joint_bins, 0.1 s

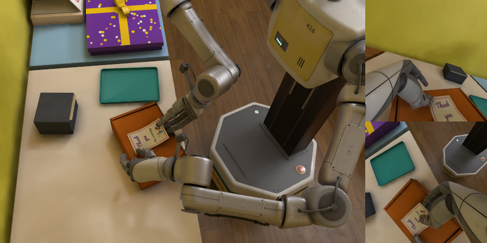R joints 102 28 -94 114 77 -84 -80, 608 25 115, 85 -6 -52, -51 -27 -82, 20, tips 16 34 134, 24 72 135, 7 68 136, -11 68 131. L joints 52 48 -48 81 -95 31 -136, 730 70 92, 2 -79 -61, -100 1 -5, 15, tips 15 -29 135, 16 -73 135, 7 -47 80, -11 -44 71. Torso joints 619. Base. Camera 870 545 1016, -30 -46 -84, -88 47 5

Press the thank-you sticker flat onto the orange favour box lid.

128 132 133 131 138 133 132 44 128 128 128 128 127 128 128 128 128 128 128 128 128 128 128 128 128 128 128 36 128 128 128 128 128 128 128 128 128 128 128 128 127 128 128 128
